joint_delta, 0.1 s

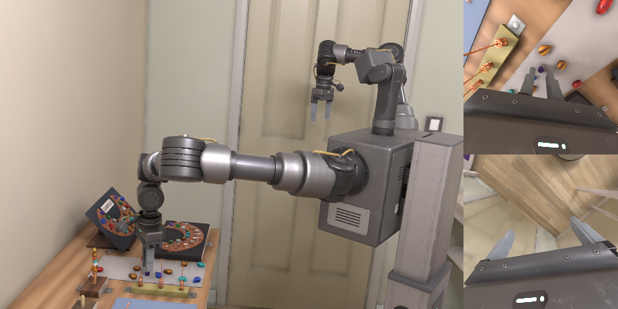R joints -24 147 28 86 -83 50 116, 479 -445 384, 0 0 -100, 0 100 0, 110. L joints 106 57 -124 96 -69 6 11, 495 474 34, 0 0 -100, 90 -43 0, 23. Torso joints 690. Base. Camera -429 1326 670, 59 -77 -23, -78 -62 7

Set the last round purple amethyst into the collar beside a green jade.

L494500504496501500527500 B500500500
